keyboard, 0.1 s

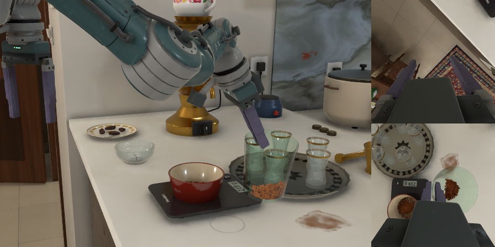R 149 250 786, 42 87 24, 31 10 -94, 8. L -294 200 784, 0 100 0, 91 0 -41, 80. Camera 419, 0 27 96, 100 -1 0

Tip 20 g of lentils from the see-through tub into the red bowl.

R> d7 f16 s11 k3 q1 l1 x7
